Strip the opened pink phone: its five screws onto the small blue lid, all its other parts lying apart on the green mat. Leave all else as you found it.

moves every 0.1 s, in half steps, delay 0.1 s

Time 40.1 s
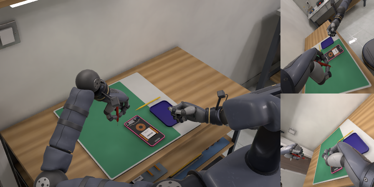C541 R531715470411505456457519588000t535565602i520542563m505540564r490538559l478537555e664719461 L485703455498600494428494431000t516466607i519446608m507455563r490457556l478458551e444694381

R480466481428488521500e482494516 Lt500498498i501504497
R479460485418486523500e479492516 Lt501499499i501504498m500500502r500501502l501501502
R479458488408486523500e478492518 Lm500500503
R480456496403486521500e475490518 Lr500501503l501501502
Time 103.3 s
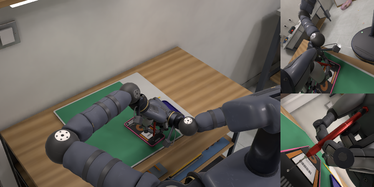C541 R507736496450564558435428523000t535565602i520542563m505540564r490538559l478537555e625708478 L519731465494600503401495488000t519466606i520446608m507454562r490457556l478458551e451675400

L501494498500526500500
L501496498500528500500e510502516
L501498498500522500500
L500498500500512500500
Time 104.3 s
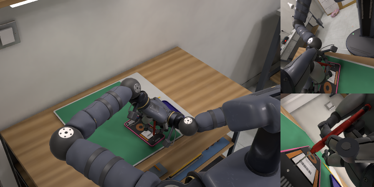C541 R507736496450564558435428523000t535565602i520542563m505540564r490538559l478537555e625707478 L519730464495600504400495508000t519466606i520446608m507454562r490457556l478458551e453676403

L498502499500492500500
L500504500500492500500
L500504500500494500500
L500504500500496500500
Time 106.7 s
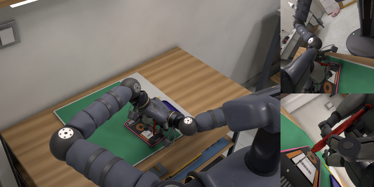C541 R507736496450564558435428523000t535565602i520542563m505540564r490538559l478537555e625707478 L519730464495600504400495506000t519466606i520446608m507454562r490457556l478458551e453676403

L500504500500492500500e497494495
L500504500e497498495
L498504499500498500500
L500502500
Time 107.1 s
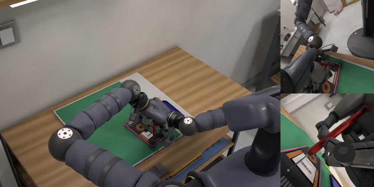C541 R507736496450564558435428523000t535565602i520542563m505540564r490538559l478537555e625707478 L519731464495600504400495502000t519466606i520446608m507454562r490457556l478458551e453676402

L500502500i500506497
L501504498
L500504500
hold
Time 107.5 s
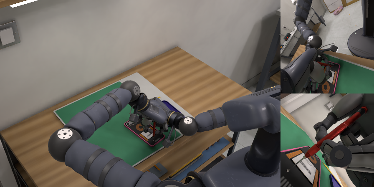C541 R507736496450564558435428523000t535565602i520542563m505540564r490538559l478537555e625707478 L519732464495600504400495502000t519466606i520446608m507454562r490457556l478458551e453676402

hold
hold
hold
hold
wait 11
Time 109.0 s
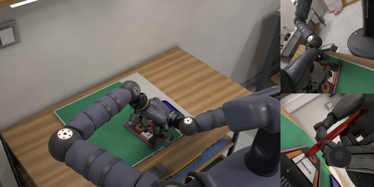C541 R507736496450564558435428523000t535565602i520542563m505540564r490538559l478537555e625707478 L519732464495600504400495502000t519466606i520446608m507454562r490457556l478458551e453676402

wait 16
Lt499496498i501507496
hold
hold
hold
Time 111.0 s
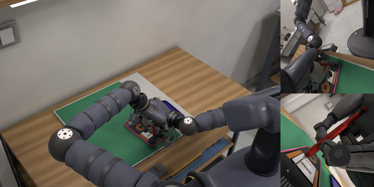C541 R507736496450564558435428523000t535565602i520542563m505540564r490538559l478537555e625707478 L519732464495600504400495502000t518466607i521446608m507454562r490457556l478458551e453676402

hold
L500502500
L500504500500498500500
L500504500500494500500
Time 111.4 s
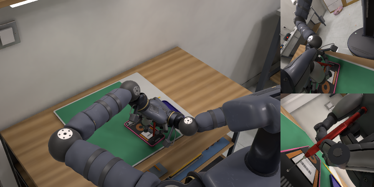C541 R507736496450564558435428523000t535565602i520542563m505540564r490538559l478537555e625707478 L519732464495600504400495502000t518466607i521447608m507454562r490457556l478458551e453676402

L500504500500488500500
L500504500500486500500
L498504499500486500500
L497504500500486500500
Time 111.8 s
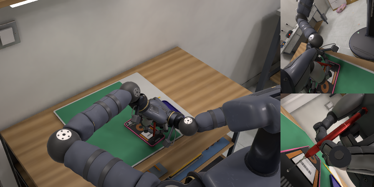C541 R507736496450564558435428523000t535565602i520542563m505540564r490538559l478537555e625707478 L519732464495600504400495495000t518466607i521447608m507454562r490457556l478458551e452676401

L499504502500484500500
L500504500500480500500
L498504499500474500500
L497504500500462500500e491482482
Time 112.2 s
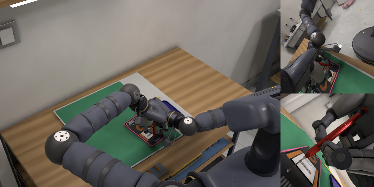C541 R507736496450564558435428523000t535565602i520542563m505540564r490538559l478537555e625707478 L519732464494600503402495482000t518466607i521447608m507454562r490457556l478458551e451675399

L497504500500448500500
L497504500500436500500
L496504499500430500500
L496504499500428500500e499462486
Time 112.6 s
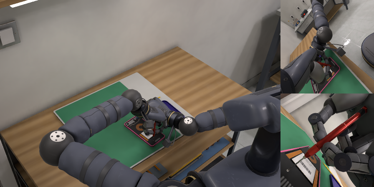C541 R507736496450564558435428523000t535565602i520542563m505540564r490538559l478537555e625707478 L519732465493600501415495448000t518466607i521447608m507454562r490457556l478458551e449670395

L496504499500426500500
L497504497500426500500
L497504497500426500500t501495497i499506496
L497504497500426500500
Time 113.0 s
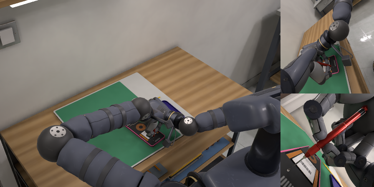C541 R507736496450564558435428523000t535565602i520542563m505540564r490538559l478537555e625707478 L518732464494600497453495412000t518466607i521447608m507454562r490457556l478458551e449664393

L497504497500428500500
L497502497500428500500e527492540
L497502497500426500500
L500504497500426503500
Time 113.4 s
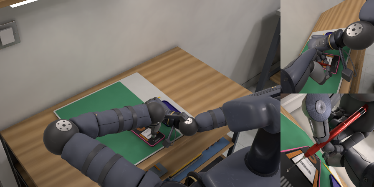C541 R507736496450564558435428523000t535565602i520542563m505540564r490538559l478537555e625707478 L517732464497600495505495400000t519466606i519446608m507454562r490457556l478458551e453663400

L500504497499426502500
L500502497499426502500e542498553
L500502497499426502500
L501504496499428502500
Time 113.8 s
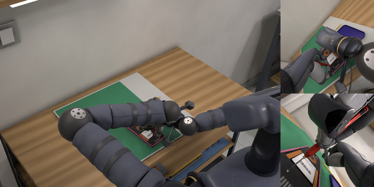C541 R507736496450564558435428523000t535565602i520542563m505540564r490538559l478537555e625707478 L517732463500600494557495418000t519466606i519446608m507454562r490457556l478458551e461663411

L501504496500428500500e544502541
L501504496500428500500e552476538
L503502497499428502500e556458533
L503502497499436502500e546468525
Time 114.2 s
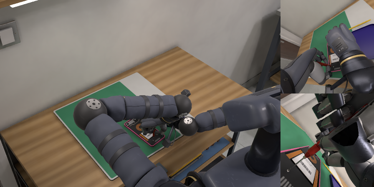C541 R506736496450564558435428523000t535565602i520542563m505540564r490538559l478537555e625707478 L517732462503600495591495459000t519466606i519446608m507454562r490457556l478458551e470661419

L501502498500446500500e537474518
L501502498498460499500
L501502498498474499500
L500502500500488500500
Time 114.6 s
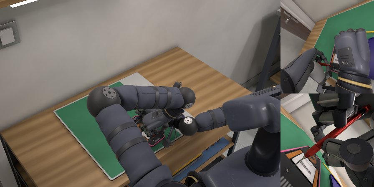C541 R507736496450564558435428523000t535565602i520542563m505540564r490538559l478537555e625707478 L518732462505600496600495499000t519466606i519446608m507454562r490457556l478458551e478656423

L500502500500496500500
Lt499496498
hold
hold
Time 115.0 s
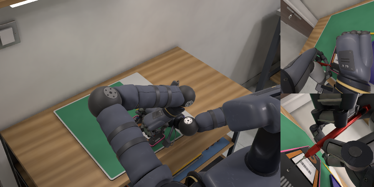C541 R507736496450564558435428523000t535565602i520542563m505540564r490538559l478537555e625707478 L518732462505600496600495505000t519466606i519446608m507454562r490457556l478458551e479656424

L500500500
L500496500e504490498
L500494500e505482497
L500492500500504500500e507482498
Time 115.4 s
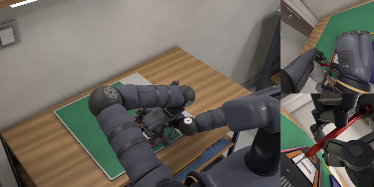C541 R507736496450564558435428523000t535565602i520542563m505540564r490538559l478537555e625707478 L518732462505600496600495505001t519466606i519446608m507454562r490457556l478458551e479655424

L500492500500516500500e505474494
L500494500500530500500e499474489
L499496502500552500500
L497496503500572500500
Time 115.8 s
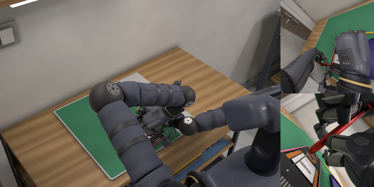C541 R507736496450564558435428523000t535565602i520542563m505540564r490538559l478537555e625707478 L518730462504600496600495493001t519466606i519446608m507454562r490457556l478458551e480650422

L497496503500586500500
L497498503500594500500
L499498502500596500500
L500500503500598500500
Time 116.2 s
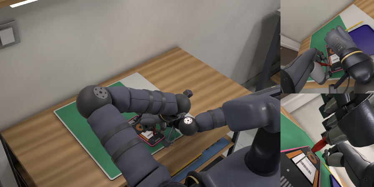C541 R507736496449564558435428523000t535565602i520542563m505540564r490538559l478537555e625707478 L517730463501600493577495436001t519466607i519446608m507454562r490457556l478458551e471649415

L502500504500598500500e439512436
L502500504500598500500
L502498504501594498500e453512440
L502500501500590497500
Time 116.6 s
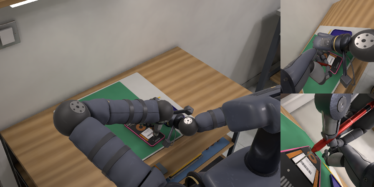C541 R507736496450564558435428523000t535565602i520542563m505540564r490538559l478537555e625707478 L517730464496600494514495401001t519466607i519446608m507454562r490457556l478458551e458651402

L502498501500582497500
L502500504501572498500t498495497i501507496
L502500504500566500500
L502500501500566500500
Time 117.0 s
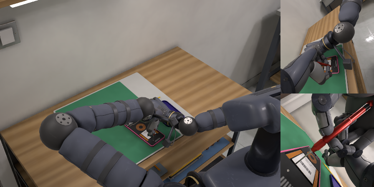C541 R507736496450564558435428523000t535565602i520542563m505540564r490538559l478537555e625707478 L518730464494600498454495412001t518466606i519446608m507454562r490457556l478458551e452653394

L504498501500566500500e483560502
L503500500500566500500e481586505
L501502498500578500500e493596521
L501500498500590500500
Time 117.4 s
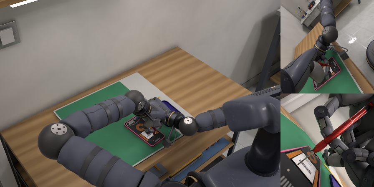C541 R507736496450564558435428523000t535565602i520542563m505540564r490538559l478537555e625707478 L518730464493600501414495450000t517466606i519446608m507454562r490457556l478458551e449670395

L504500498500588500500
L506500499500578500500
L504500498500558500500
L501500498500540500500t500498498i501505497
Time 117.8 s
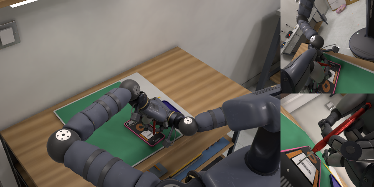C541 R507736496450564558435428523000t535565602i520542563m505540564r490538559l478537555e625707478 L519730464495600504400495503000t517466606i519446608m507454562r490457556l478458551e453676402

L500500500500522500500l501500500
L500500500m500501501
hold
hold
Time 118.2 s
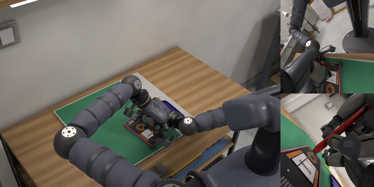C541 R507736496450564558435428523000t535565602i520542563m505540564r490538559l478537555e625707478 L519730464497600505403496523001t518466607i519446608m507455563r490457556l478458551e455678406

hold
L500502497499496502500
L500504497499492502500
L501506498499492502500
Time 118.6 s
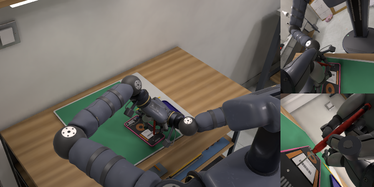C541 R507736496450564558435428523000t535565602i520542563m505540564r490538559l478537555e625707478 L519730464496600504402495521000t518466607i519446608m507455563r490457556l478458551e455678406

L500506500499492502500
L500504500500494500500
L500504500
hold
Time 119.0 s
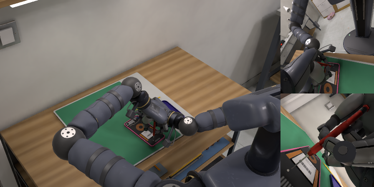C541 R507736496450564558435428523000t535565602i520542563m505540564r490538559l478537555e625707478 L519731464495600503401494516000t518466607i519446608m507455563r490457556l478458551e454678405

L500502500e502494501
L500502500
L500502500
hold
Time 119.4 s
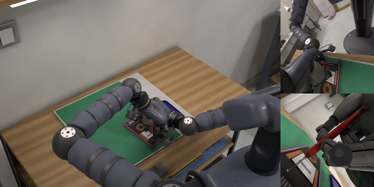C541 R507736496450564558435428523000t535565602i520542563m505540564r490538559l478537555e625707478 L519732464495600504401495516000t518466607i519446608m507455563r490457556l478458551e454677405

hold
hold
hold
L500500500
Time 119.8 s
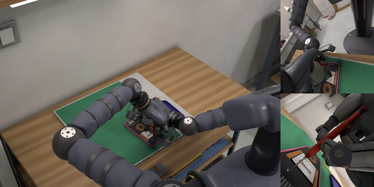C541 R507736496450564558435428523000t535565602i520542563m505540564r490538559l478537555e625707478 L519732464495600504401495516000t518466607i519446608m507455563r490457556l478458551e454678405

L500498500
L500494500
L501492498
L501494498500504500500
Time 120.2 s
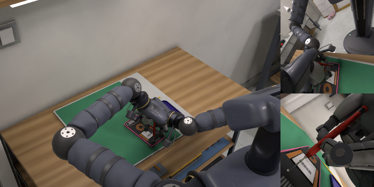C541 R507736496450564558435428523000t535565602i520542563m505540564r490538559l478537555e625707478 L519731464495600503401495516000t518466607i519446608m507455563r490457556l478458551e454677405

L500496500500508500500
L500496500500510500500
L500496500500508500500
hold
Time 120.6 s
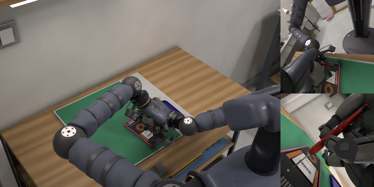C541 R507736496450564558435428523000t535565602i520542563m505540564r490538559l478537555e625707478 L519730464495600504402495520000t518466607i519446608m507455563r490457556l478458551e455677406

L500498500
hold
hold
L500500500499498502500
L500502500499494502500
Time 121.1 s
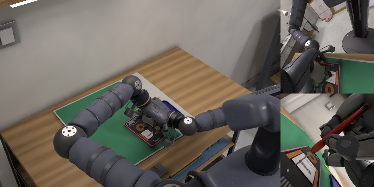C541 R507736496450564558435428523000t535565602i520542563m505540564r490538559l478537555e625707478 L519730464495600504403495522000t518466607i519446608m507455563r490457556l478458551e455677406

L500504500500492500500
L500504500500492500500
L500504500500494500500
L500504500
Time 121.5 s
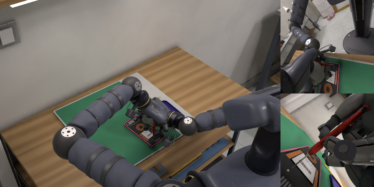C541 R507736496450564558435428523000t535565602i520542563m505540564r490538559l478537555e625707478 L519731464495600503402494517000t518466607i519446608m507455563r490457556l478458551e455677405

hold
L500502500
L500504500
hold
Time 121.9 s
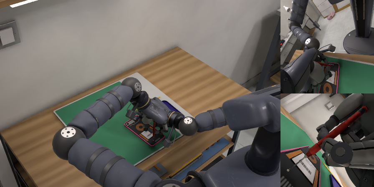C541 R507736496450564558435428523000t535565602i520542563m505540564r490538559l478537555e625707478 L519732464495600503401494516000t518466607i519446608m507455563r490457556l478458551e455678405

L501502498
Lt498497498
hold
Li501506497
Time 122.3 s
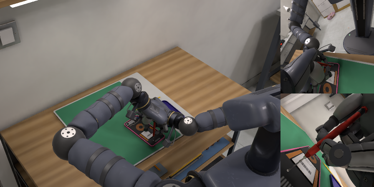C541 R507736496450564558435428523000t535565602i520542563m505540564r490538559l478537555e625707478 L519732464495600503401494516000t517466607i519446608m506455563r490457556l478458551e455678405

Lt499496497
Lt500495497i502507496
Lm500500499
L500500500i501507496
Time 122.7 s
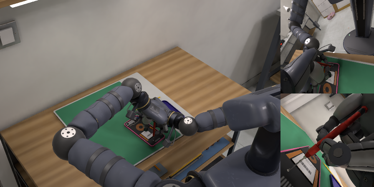C541 R507736496450564558435428523000t535565602i520542563m505540564r490538559l478537555e625707478 L519732464495600503401494516000t516466607i520446608m506455563r490457556l478458551e455678405

L500498500
L500494500t500496497i499505497
L500492500t500497498i501505498
L500490500502504501500
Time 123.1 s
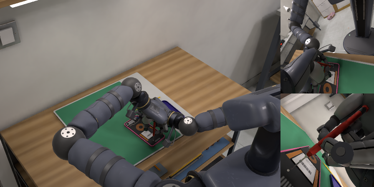C541 R507736496450564558435428523000t535565602i520542563m505540564r490538559l478537555e625707478 L519731464495600503401494516000t516466607i519446608m506455563r490457556l478458551e455678405

L500490500502508501500i501505497m500500501
L500494500500508500500
L500498500500508500500
L500502500500502500500
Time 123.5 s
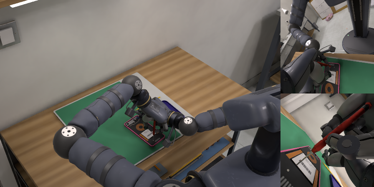C541 R507736496450564558435428523000t535565602i520542563m505540564r490538559l478537555e625707478 L519730464495600504402494521000t516466607i519446608m506455563r490457556l478458551e455677406

L500504500500496500500
L498506499500492500500
L500506500500490500500e497494495
L500504500
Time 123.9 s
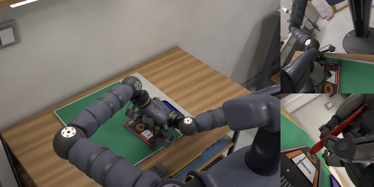C541 R507736496450564558435428523000t535565602i520542563m505540564r490538559l478537555e625707478 L519731464495600503402494518000t516466607i519446608m506455563r490457556l478458551e455678405

L500502500500498500500
hold
L500504500
hold
